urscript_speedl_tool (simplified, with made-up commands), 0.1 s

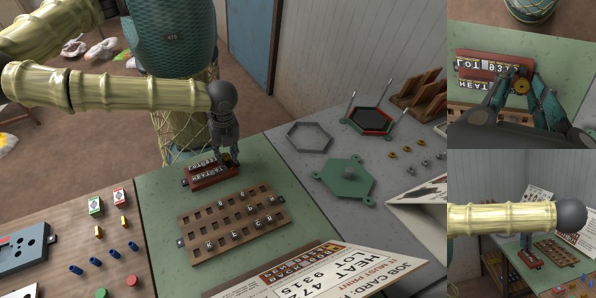R -31 609 492, 0 100 0, 97 0 24, 35. Base. Camera 1529, -5 76 65, 100 6 0

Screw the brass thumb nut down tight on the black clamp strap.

speedl(in_tool([0.007, 0.002, 0.008, -0.01, 0.00, -1.90]), a=5)
rq_move(174)
set_base([0.000, 0.000, 0.00])
